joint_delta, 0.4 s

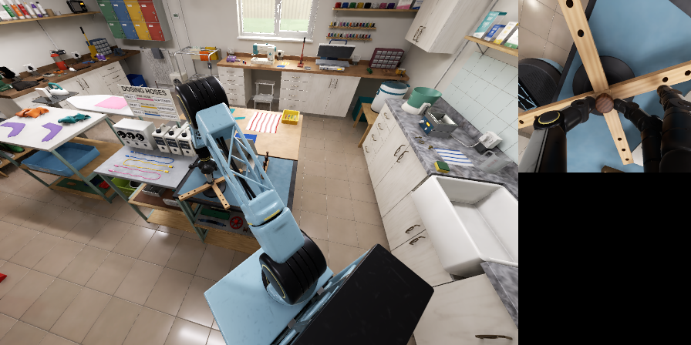R joints 0 49 -5 95 6 36 17, 767 -44 104, 0 0 -100, 90 -43 0, 26, tips 0 -26 176, 30 97 176, 0 23 177, -30 96 176. Torso joints 656. Base. Camera 4 155 947, 54 -41 -73, -61 -79 0

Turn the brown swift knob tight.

R427509393502643514885485t500522492i500500500m500470487r500500500 B500500500
